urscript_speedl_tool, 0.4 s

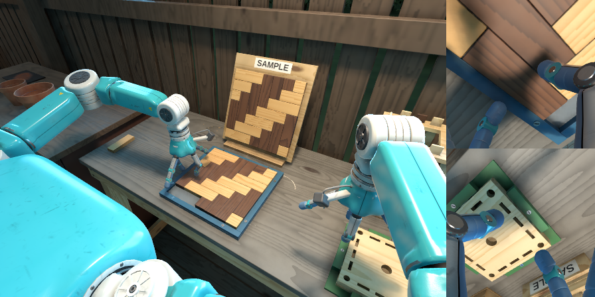R 234 438 310, 0 100 0, 48 0 87, 43, tips 0 -28 123, 93 0 112, 0 28 123, -94 0 110. L -128 545 607, 10 99 -8, 82 -12 -56, 43, tips 0 29 124, 96 0 109, 0 -28 123, -96 0 109. Base. Camera 588, -2 60 80, 100 4 0

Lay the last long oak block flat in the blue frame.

speedl(in_tool([0.000, 0.000, 0.000, 0.00, 0.00, 0.00]), a=5) # right
rq_move(169) # right
set_thumb([0.000, 0.000, 0.000]) # right
set_index([0.000, 0.000, 0.000]) # right
set_middle([0.000, 0.000, 0.000]) # right
set_ring([0.000, 0.000, 0.000]) # right
speedl(in_tool([0.001, -0.137, -0.061, 0.08, -0.01, -0.04]), a=5) # left
rq_move(167) # left
set_thumb([0.000, 0.000, 0.000]) # left
set_index([0.000, 0.000, 0.000]) # left
set_middle([0.000, 0.000, 0.000]) # left
set_ring([0.000, 0.000, 0.000]) # left
set_base([0.000, 0.000, 0.000])
